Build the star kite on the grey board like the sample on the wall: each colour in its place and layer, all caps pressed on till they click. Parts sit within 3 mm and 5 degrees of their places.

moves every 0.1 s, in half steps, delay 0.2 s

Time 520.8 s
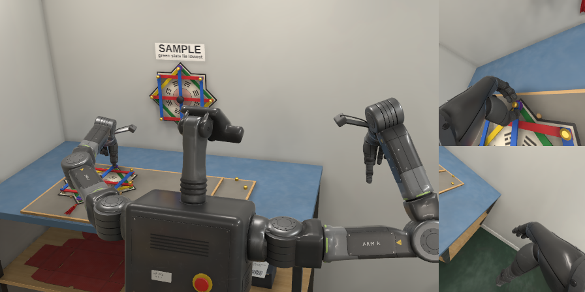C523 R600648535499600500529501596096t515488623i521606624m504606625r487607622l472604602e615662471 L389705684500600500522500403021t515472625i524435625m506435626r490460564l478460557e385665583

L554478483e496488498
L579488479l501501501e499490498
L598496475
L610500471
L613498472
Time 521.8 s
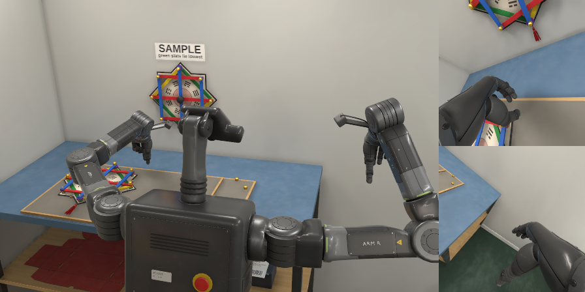C523 R600648535499600500529501596096t515488623i521606624m504606625r487607622l472604602e615662471 L427700675500600500522500403023t515472625i524434625m506434626r490460566l479461560e390662585

L612498470e561496522
L610498471e565496521
L613498472e573494521
L613498472e577494518
L612498470e583496516
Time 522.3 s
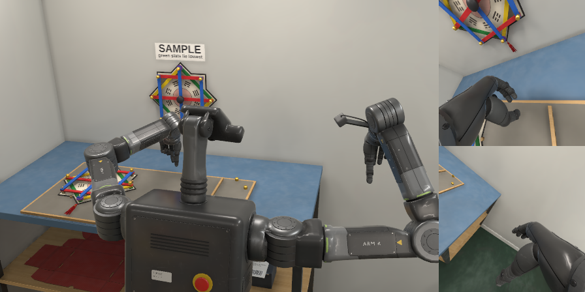C523 R600648535499600500529501596096t515488623i521606624m504606625r487607622l472604602e615662471 L459699667500600500522500403023t515472625i524434625m506434626r490460566l479461560e407660591

L610498471e587496510
L612498470e595496507
L610498471e598496502
L610498471e601498495
L607498473e602498490
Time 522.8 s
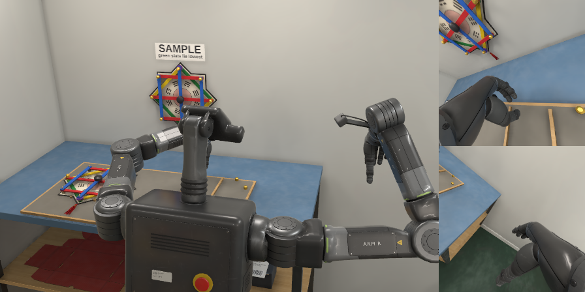C523 R600648535499600500529501596096t515488623i521606624m504606625r487607622l472604602e615662471 L488699660500600500522500403023t515472625i524434625m506434626r490460566l479461560e429659593

L591504475e589502486
L570518481e571510485
L543526488
L520530493
L503520498
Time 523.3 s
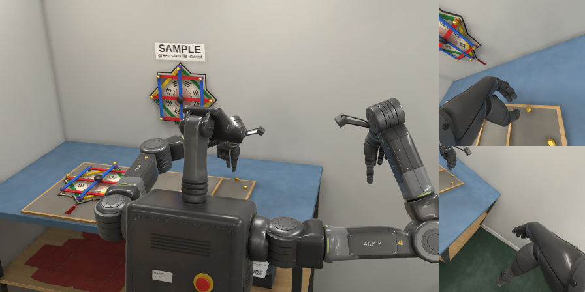C523 R600648535499600500529500596096t515488623i521606624m504606625r487607622l472604602e615662471 L512702655500600500522500403023t515472625i524434625m506434626r490460566l479461560e449660590

L499508498
hold
hold
hold
hold
L494500499
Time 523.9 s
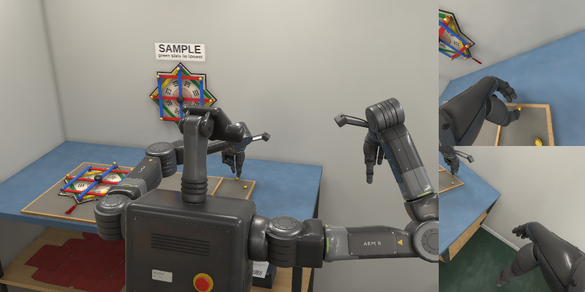C523 R600648535499600500529501596096t515488623i521606624m504606625r487607622l472604602e615662471 L514706654500600500522500403023t515472625i524434625m506434626r490460566l479461560e449662590

hold
hold
hold
L495504494
L494514492
L495520494
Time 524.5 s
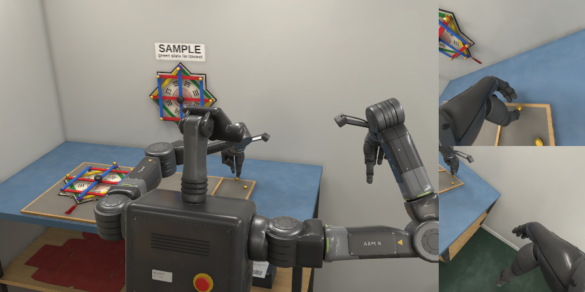C523 R600648535499600500529501596096t515488623i521606624m504606625r487607622l472604602e615662471 L513706654500600500522500403023t515472625i524434625m506434626r490460566l479461560e449662590

L498520497
L498516497
L498512497
L497504500
hold
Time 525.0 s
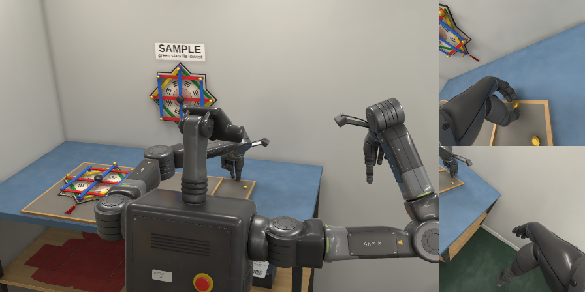C523 R600648535499600500529501596096t515488623i521606624m504606625r487607622l472604602e615662471 L513711653500600500522500403023t515472625i524434625m506434626r490460566l479461560e448664591

hold
Lt500496500i500503500m500503500
Lt500494500i500505500m500506500
Li500505500
Lt501493500i500505500m500506500
Lt501492499i500505500m500506500
Lt501491499i500505500m500506500
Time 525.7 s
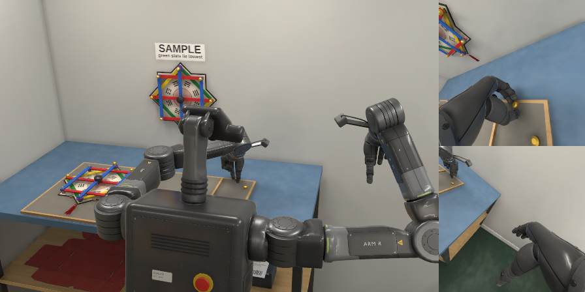C523 R600648535499600500529501596096t515488623i521606624m504606625r487607622l472604602e615662471 L513711653500600500522500403017t514471625i524438625m506439626r490460566l479461560e448665591

Lt501491499i500506500m500506500
Lt500497499i500506500m500503499
Lt501493498i499502499r500500499
Lt501491497i499502498m500503498r500500497l500500498
hold
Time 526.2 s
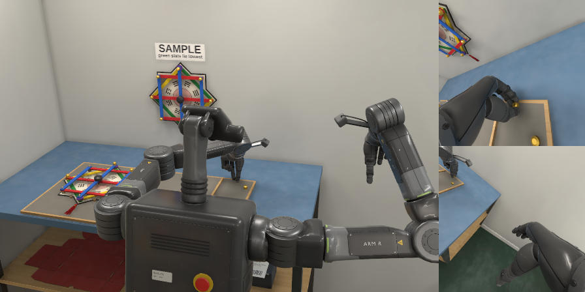C523 R600648535499600500529501596096t515488623i521606624m504606625r487607622l472604602e615662471 L513711653500600500522500403007t515467626i524444626m506446626r490460566l479461560e448665591

Lt501489498i499504499m500504499r500500497l501500497
L497498500t501490498r500500497
L497484500r500500497l500500498
L497470500
L499462498t500492498r500499498l500499498
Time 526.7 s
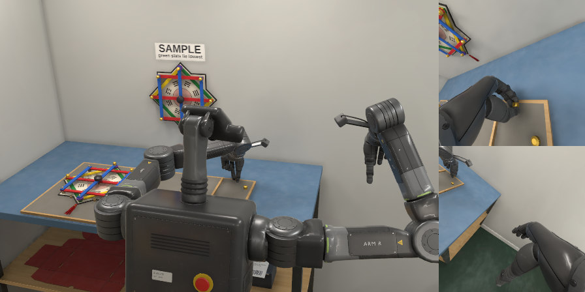C523 R600648535499600500529501596096t515488623i521606624m504606625r487607622l472604602e615662471 L513711653500600500522500403006t515466625i524444626m507446626r490460562l479461556e448665591

L498466497l500499499
L498478497
hold
L497498500r499499500
hold
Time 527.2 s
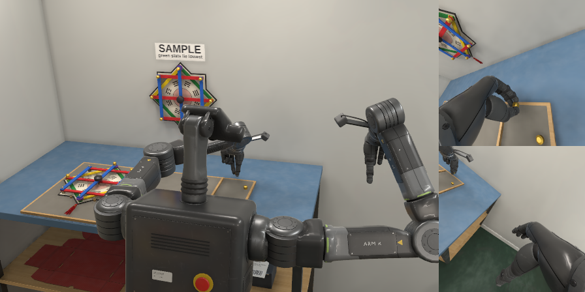C523 R600648535499600500529500596096t515488623i521606624m504606625r487607622l472604602e615662471 L513704653500600500522500403006t515466625i524444626m507446626r491459560l479460554e448662591

hold
hold
L496482498
L492470496
L475466493e479478505
L457476489
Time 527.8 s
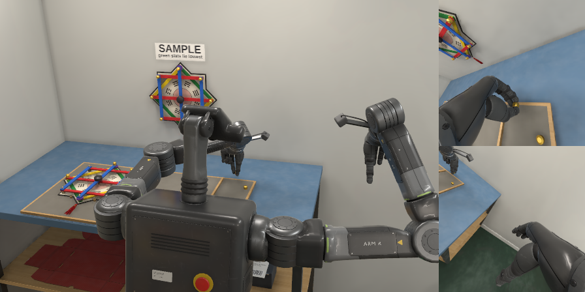C523 R600648535499600500529501596096t515488623i521606624m504606625r487607622l472604602e615662471 L513704653500600500522500403006t515466625i524444626m507446626r490459560l478460555e448661591

L431486487
L411494481
L395498475
L388498473e386500500
L387498471t501491497m499504497
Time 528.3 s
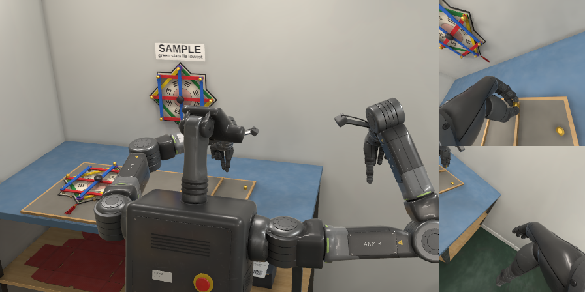C523 R600648535499600500529501596096t515488623i521606624m504606625r487607622l472604602e615662471 L501699651500600501522501403006t515466625i524444626m507446626r490459560l478460555e433659593

L385498472m499505497
L388498473r500500499l500499499
L387498474i499505498m500504498
L389498474e400502462
L388500473e402500455
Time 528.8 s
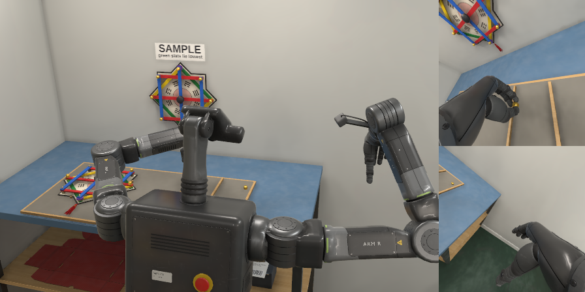C523 R600648535499600500529501596096t515488623i521606624m504606625r487607622l472604602e615662471 L470699643500600501522501403005t515465625i524444626m506446625r490459559l478459554e399660589

L388498473e405504448
L388498473e411508444
L387498474e414510437
L388500473e420508432
L389500474e423508425
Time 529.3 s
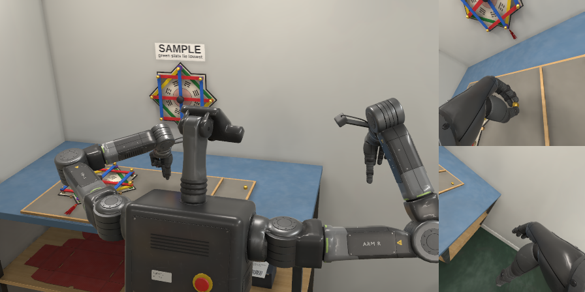C523 R600648535499600500529501596096t515488623i521606624m504606625r487607622l472604602e615662471 L445699637500600501522500403005t515466625i524444626m506446625r490459559l478459554e379661578

L387498474
L388498473
L388498473
L391498473
L391498473
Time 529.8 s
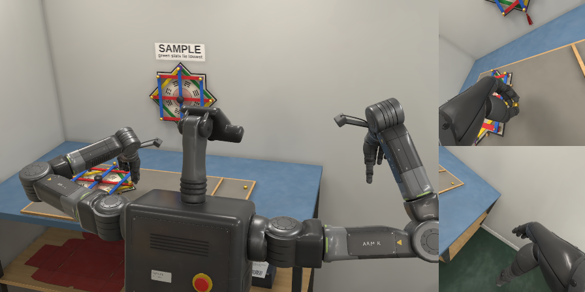C523 R600648535499600500529501596096t515488623i521606624m504606625r487607622l472604602e615662471 L414699630500600500522500403005t515466625i524444626m506446625r490459559l478459554e357664554

L391498473
L388498473
L392498475
L395498475
L413500480e487510445
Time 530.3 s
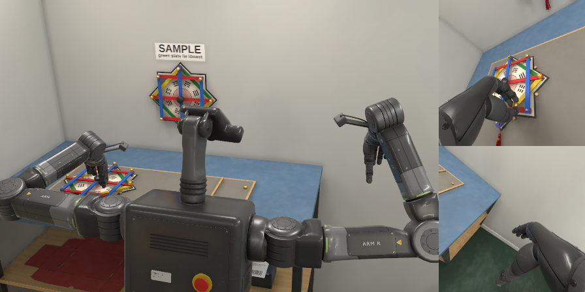C523 R600648535499600500529501596096t515488623i521606624m504606625r487607622l472604602e615662471 L389699624500600500522500402005t515466625i524444626m506446625r490459559l478459554e349666537

L435506483e492510459
L463514490e496510478
L481518494e499502488
L496512498
Lt500491498m500503499
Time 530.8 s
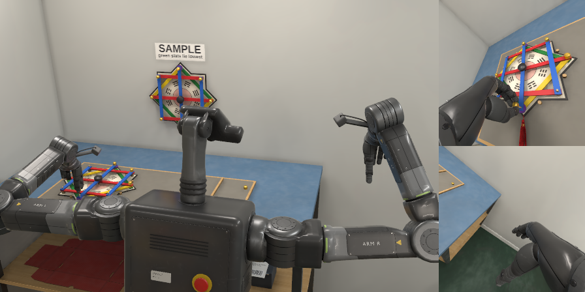C523 R599648535499600500529500596096t515488623i521606624m504606625r487607622l472604602e615662471 L369700620500600500522500403005t515466625i524444626m506446625r490459559l478459554e346667524

hold
L500498500
hold
hold
hold
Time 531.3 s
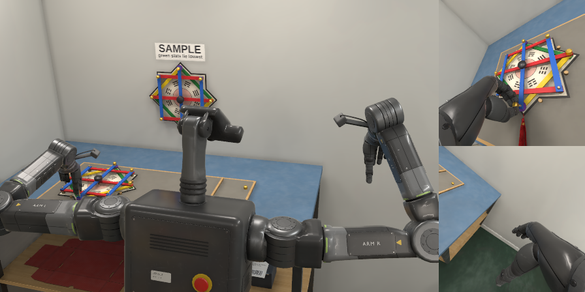C523 R600648535499600500529501596096t515488623i521606624m504606625r487607622l472604602e615662471 L368702620500600500522500403005t515465625i524444626m507446626r490459559l478459554e346668523

hold
hold
L503500500
hold
L503498500
hold
L502498499
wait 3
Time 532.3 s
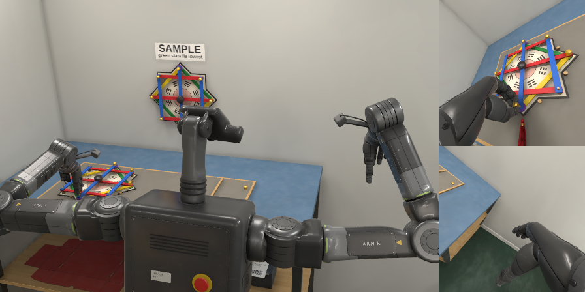C523 R600648535499600500529500596096t515488623i521606624m504606625r487607622l472604602e615662471 L369702620500600500522500403005t515465625i524444626m507446626r490459559l478459554e346667523

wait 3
L503500500
L504502499
L504506499
L502508499
L500508500
L500508500
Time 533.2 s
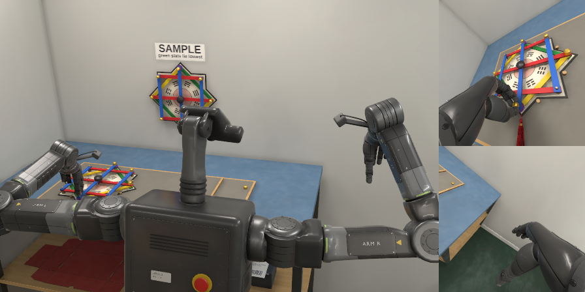C523 R600648535499600500529501596096t515488623i521606624m504606625r487607622l472604602e615662471 L370704620500600500522500403005t515465625i524444626m507446626r490459559l478459554e346667523

hold
L502502499t501493498
Lr500500501l501501501
hold
Lm500503499
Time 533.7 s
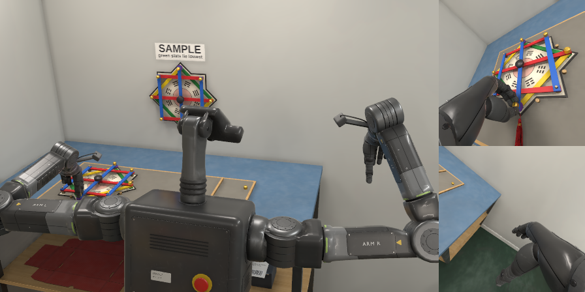C523 R600648535499600500529500596096t515488623i521606624m504606625r487607622l472604602e615662471 L370705620500600500522500403006t515466625i524444626m507446626r490459559l478459554e346667523

hold
hold
Lt501496499i500502499m500501499
Lt500501500i500501500m500500499
Li500499500m500499500
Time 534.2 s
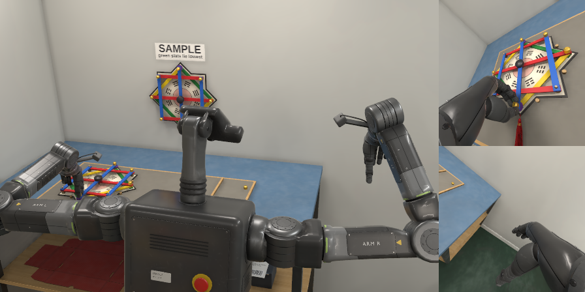C523 R600648535499600500529500596096t515488623i521606624m504606625r487607622l472604602e615662471 L370705620500600500522500403006t515466625i524444626m507446626r490459560l479460555e346667523

Lt500502500i500498500m500498500
Lt500502500i500497500m500497500
Lt500503500i500497500m500497500
Lt500505500i499494500m500491500r500500502l500500502
Lt500502499m500493500r500501504
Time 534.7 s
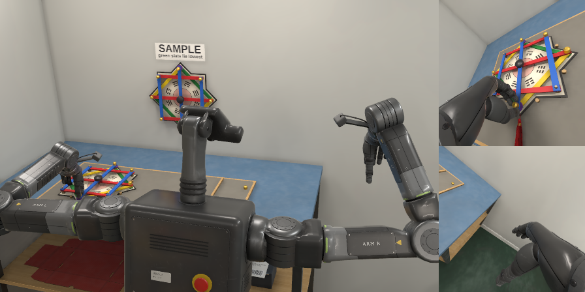C523 R600648535499600500529501596096t515488623i521606624m504606625r487607622l472604602e615662471 L370705620500600500522500403011t514469625i524441626m507443626r490459560l479460555e346667523

Lr500501505
Lt501499499r500501503l500500502
Lr500500502
Ll500500502
hold
L499494498
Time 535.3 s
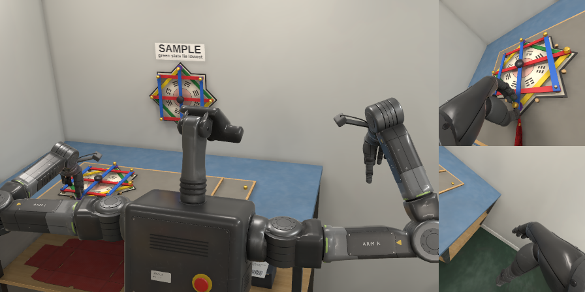C523 R600648535499600500529500596096t515488623i521606624m504606625r487607622l472604602e615662471 L370705620500600500522500403020t515471624i523436626m507436626r490460565l478460558e346667523

L499492498t500496500i500506500m500506500l501501501
hold
L502496499t500496500i500506499m500506499
Lt500496500i500507499m500506499
Lt500496500i500506500m500506500
Lt500501500i500499500
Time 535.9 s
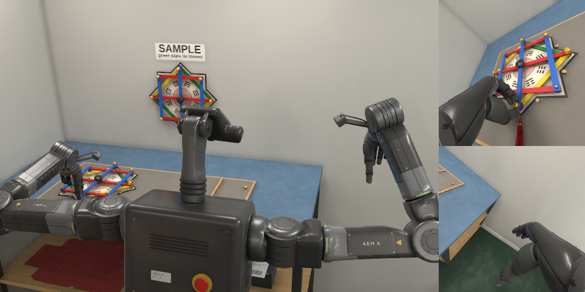C523 R600648535499600500529500596096t515488623i521606624m504606625r487607622l472604602e615662471 L370704620500600500522500403010t515467624i524442625m507442625r490460566l479461559e346667523

L500502500t500496499i499502499m499501499
L500506500t501489496i499505497m499503497r500500498l500500498
L502508499t501485496i499507498m499504497r500500497l501500497
L500510497t502486495m500505497
L499512498t502485495i498508497m500506497r500500497l501499497
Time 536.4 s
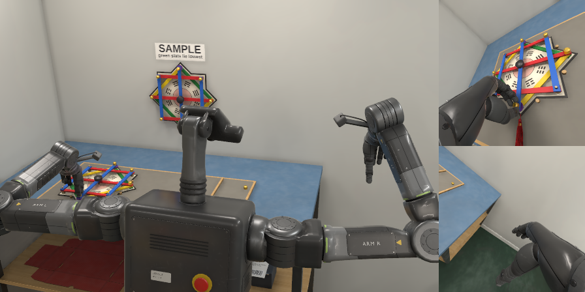C523 R600648535499600500529500596096t515488623i521606624m504606625r487607622l472604602e615662471 L370705620500600500522500403006t515466624i524444625m506445625r490460565l479461559e346667523

L500516500t503484494i498509496r500500497
L500516500t503483494m499508497l500500498
Lm499507497r500500497l500500498
Ll500500498
hold
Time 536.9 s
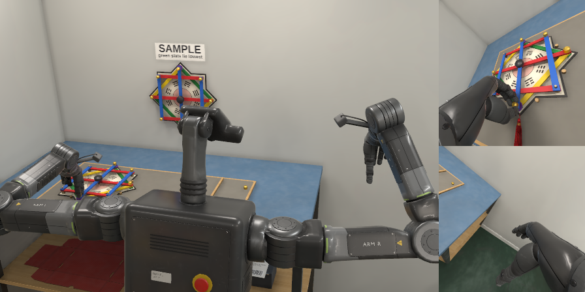C523 R600648535499600500529500596096t515488623i521606624m504606625r487607622l472604602e615662471 L370706619500600501522501403004t514464624i524445625m506445624r490460560l479460555e346667523

Lr500499498l500499498
Lt503484494
L500506500t503486496i498507498m500506498
L500500500t502490497i498505498m500504498
L500500500t501497499i499502499m500502499
Lt500501500i500500499m500500499l500500501
Lt500501500i500499500m500499500
Lt500501500i500499500m500498500
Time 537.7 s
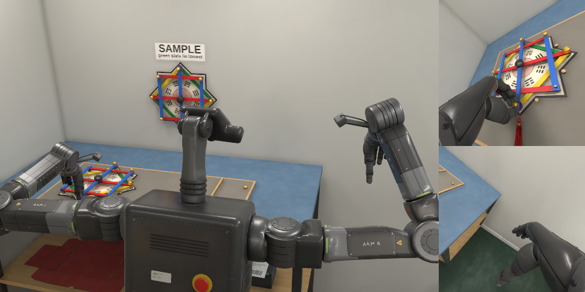C523 R600648535499600500529500596096t515488623i521606624m504606625r487607622l472604602e615662471 L370705620500600500522500403006t514465624i524444625m506445624r490459557l478459552e346667523

L500500500t500502500i500498500m500497500
Lt500506500i500493500m500492500r500500502l500501501
Lt501506500i500491500m500491501r500502503l501501504
Lt501504500i500493500r500501505
Ll500500503
Ll500500503
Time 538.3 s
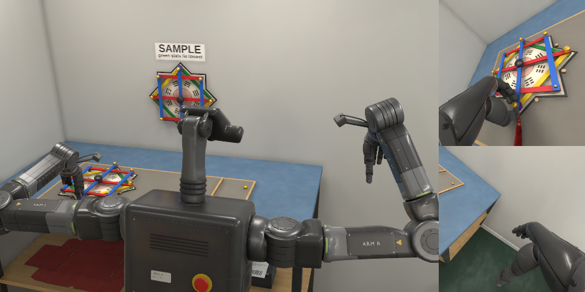C523 R600648535499600500529500596096t515488623i521606624m504606625r487607622l472604602e615662471 L370706620500600500522500403019t514471624i524437625m506437624r490460559l478460554e346667523

Lr500500502l500500502
Lt500498500i499501500m501502500r500499504l500501503
Lt500496500i499503500m501505500
Lm500505500
Lt500497500i500503500m500505500
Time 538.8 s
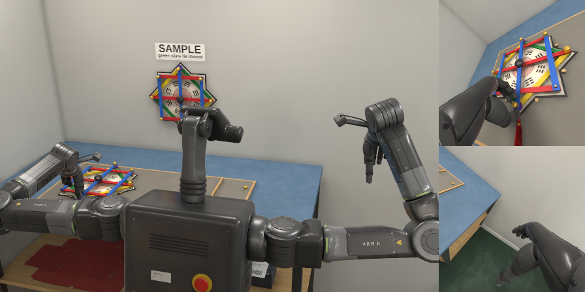C523 R600648535499600500529500596096t515488623i521606624m504606625r487607622l472604602e615662471 L370706620500600500522500403020t515471624i524435625m507436625r490460566l478461560e346667523

Lt500497500i500503500m500505500
Li500503500m500505500
Lt500497501i500503501m500505500
Lt500497501i500503501m500505500
Lt500501500i500504500m500501500
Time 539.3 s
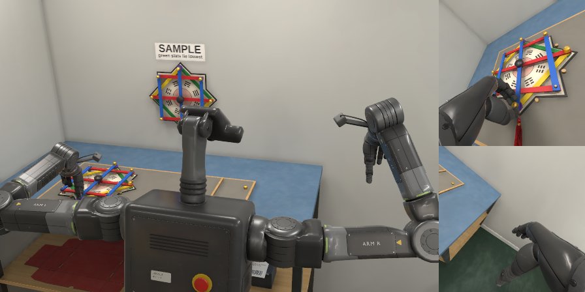C523 R600648535499600500529500596096t515488623i521606624m504606625r487607622l472604602e615662471 L370706620500600500522500403011t515467624i523439625m506443625r490459566l478461560e346667523

Li500506499m500500499
Li500506499
L502496499t500497499i500501499m500503499
L500492497t500491498i499501499m500504499r500500498l501499499
L499490498i499502499m499505499r500500497l501500497
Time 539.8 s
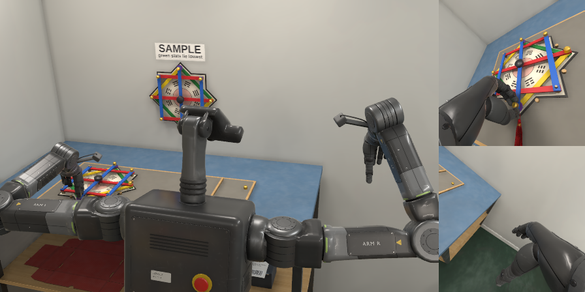C523 R600648535499600500529501596096t515488623i521606624m504606625r487607622l472604602e615662471 L370706620500600500522500403009t515468624i524444626m507444625r490459566l478461560e346667523

Lt501491498i499504499m499505498l501500497
L500496500i499505498r500500497l501500497
Lr499500497l501500497
hold
Lr500500497l500500498
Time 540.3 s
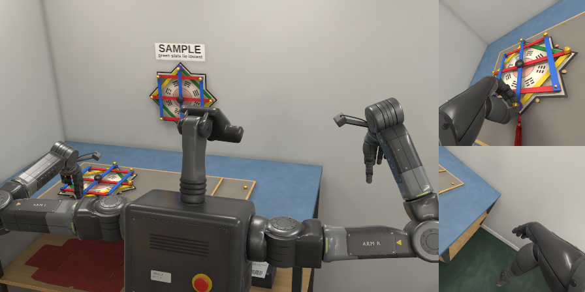C523 R600648535499600500529500596096t515488623i521606624m504606625r487607622l472604602e615662471 L370705620500600500522500403006t515466624i524444625m506445625r491460562l479461556e346667523

hold
L502500499t500492498r500499497l500500498
L502504499t500491498l500499498
L500504500t500496499i500502500m500502499r500500499l500500499
L500502500t501500500i500499500m500500501r500501501l500500501
Lt500501500m500499500
Lt500501500i500498500m500498500
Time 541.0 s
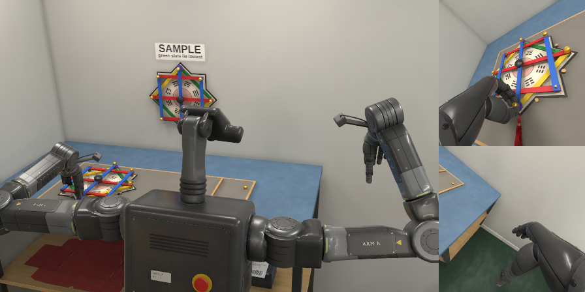C523 R599648535499600500529500596096t515488623i521606624m504606625r487607622l472604602e615662471 L370705620500600500522500403006t515466625i524444625m506445625r490459558l479460552e346667523

Lt500502500i500498500m500497500r500500501
Lt500503500i500497500m500497500
Lt500505500i500494500m500492500r500500502l500500502
Lt500503499r500499503l500500504
Lt500501500r500500504
Lr500499503l501500503
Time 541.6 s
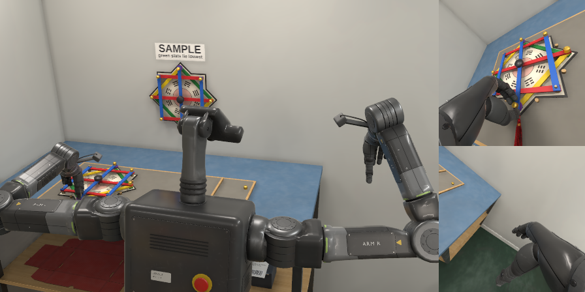C523 R600648535499600500529501596096t515488623i521606624m504606625r487607622l472604602e615662471 L370706620500600500522500403018t515471625i524438625m506439626r490460561l478461555e346667523

L500490500r500500502
L502474499r500500502l500500502
L513466501t500501500i500498501m500499500l500500501
L531468502i500498500
L556480506500502500500i500499500
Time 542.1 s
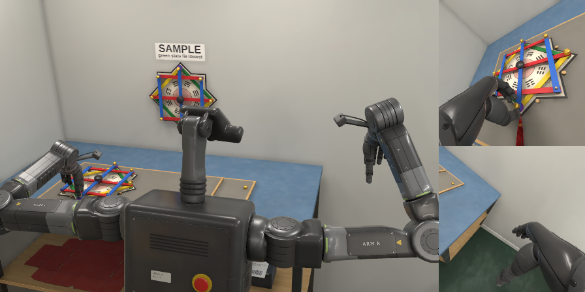C523 R599648535499600500529501596096t515488623i521606624m504606625r487607622l472604602e615662471 L370703620500600500522500403021t515472625i524436625m506435626r490460565l479461559e346667523

L583490508
L602496510500504500500
L613498512
L615498512500504500500
L618500512500504500500
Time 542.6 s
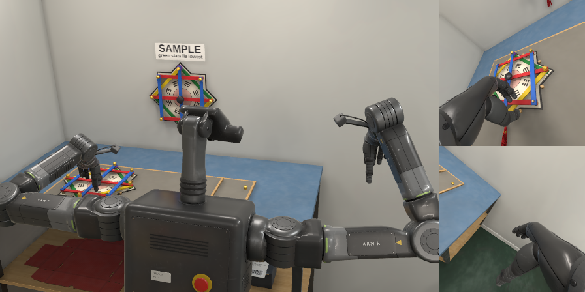C523 R600648535500600500529501596096t515488623i521606624m504606625r487607622l472604602e615662471 L388699622500600500520500402023t515473625i524434625m506434626r490460565l479461559e347666532

L618498512500504500500
L617498511500504500500e549488590
L617498511499504498500e554482587
L618496512500504500500
L615498512500504500500
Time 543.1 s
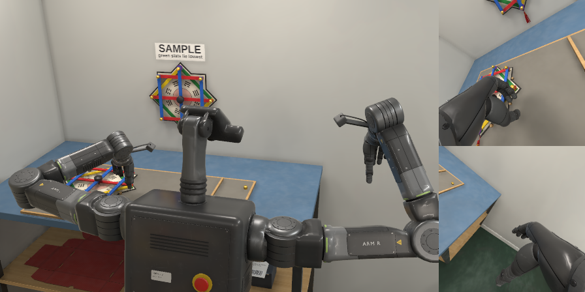C523 R600648535500600500529501596096t515488623i521606624m504606625r487607622l472604602e615662471 L418700625500600500517500402023t515473625i524434625m506434626r490460565l479461559e356665553

L615500512500504500500
L615498512500504500500
L617498511500504500500
L616498509502504499500e593488563
L616498509502504499500e595484555
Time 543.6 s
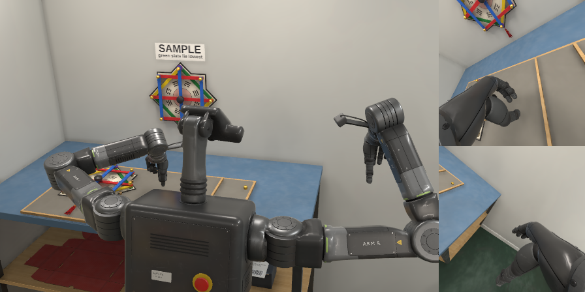C523 R600648535499600500529501596096t515488623i521606624m504606625r487607622l472604602e615662471 L448699628499600500514500401023t515473625i524434625m506434626r490460565l479461559e375662575

L614496510502504499500
L615496512500504500500
L615498512499504498500
L615498512500504497500
L614498510502504499500e609494519
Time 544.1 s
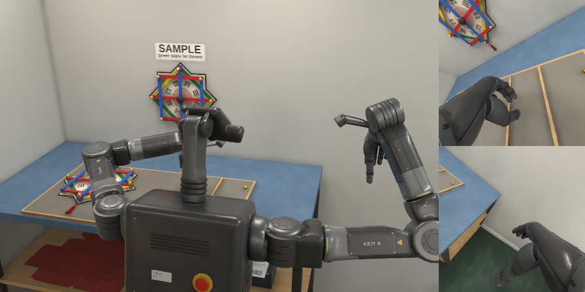C523 R600648535499600500529501596096t515488623i521606624m504606625r487607622l472604602e615662471 L481699632499600499510499401023t515473625i524434625m506434626r490460565l479461559e406659590

L614498510502504499500e613492512
L613496512502504499500e612494504
L610496511502504499500e611496496
L593506509502504499500
L572518507
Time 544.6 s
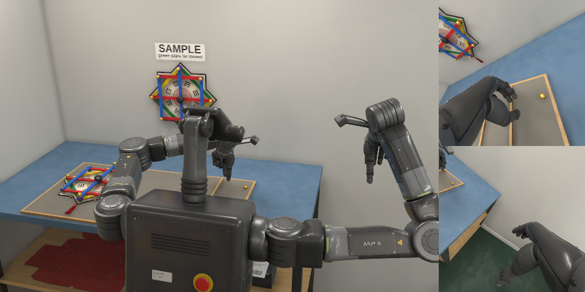C523 R600648535499600500529501596096t515488623i521606624m504606625r487607622l472604602e615662471 L507699635500600499507499400023t515473625i524434625m506434626r490460565l479461559e428658593

L544528505502502499500
L520528503
L506520501
L499510498
hold
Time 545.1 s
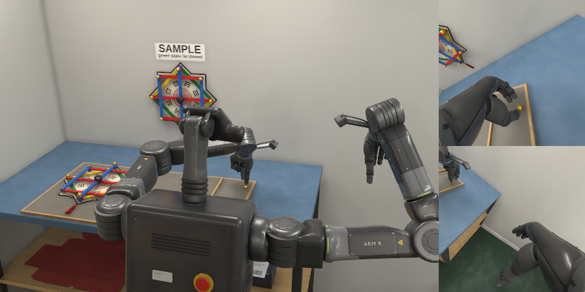C523 R600648535499600500529501596096t515488623i521606624m504606625r487607622l472604602e615662471 L521705636500600500505500400023t515473625i524434625m506434626r490460565l479461559e445661591

hold
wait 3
L494498499
hold
L496498498
hold
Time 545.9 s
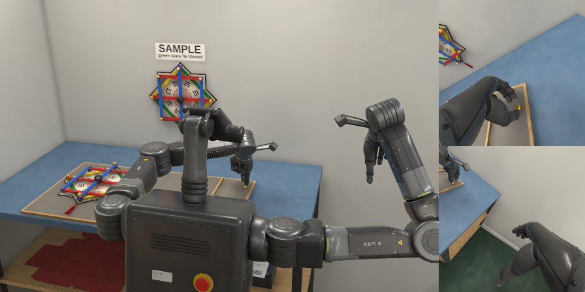C523 R600648535499600500529501596096t515488623i521606624m504606625r487607622l472604602e615662471 L521706636500600500505500400023t515473625i524434625m506434626r490460565l479461559e445662592

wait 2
L496504498
L496514498
L496520498
L498520497
L498516497
